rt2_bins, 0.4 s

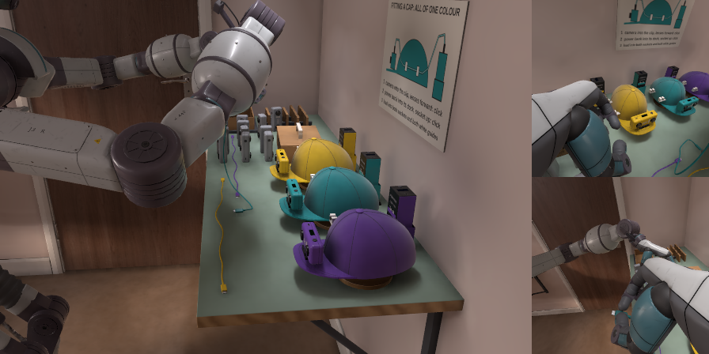R 622 150 348, -66 16 -74, 22 98 1, 0, tips 24 44 133, 27 70 136, 9 56 79. L 734 373 221, -10 -57 -82, -99 17 0, 10, tips 24 -37 133, 26 -80 135, 9 -54 93. Base. Camera 669 -1065 573, 9 92 -39, 100 -9 0

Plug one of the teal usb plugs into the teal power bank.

0 96 97 80 124 113 145 254 129 130 127 128 127 127 128 128 128 128 128 128 128 128 128 233 128 128 128 128 128 128 128 128 128 128 128 128
